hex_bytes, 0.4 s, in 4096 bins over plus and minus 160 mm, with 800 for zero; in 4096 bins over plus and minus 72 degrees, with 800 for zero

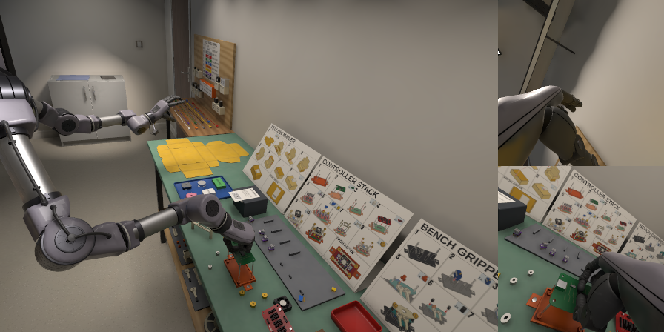R 20 640 701, 5 100 6, 96 -7 26, 0, tips 15 36 108, 22 55 110, 5 44 64, -12 43 56, -28 40 51. L -342 439 1495, 62 23 75, -35 94 0, 96, tips 15 12 123, 26 -105 124, 5 -106 125, -16 -106 122, -40 -102 103. Base. Camera 727, 3 44 90, 100 -7 0

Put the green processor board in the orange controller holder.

7FA8058347FC80D801FFF800800800800800800800800800800800800800800800800800800800800800000800800800800800800800800800800800800800800800800800800
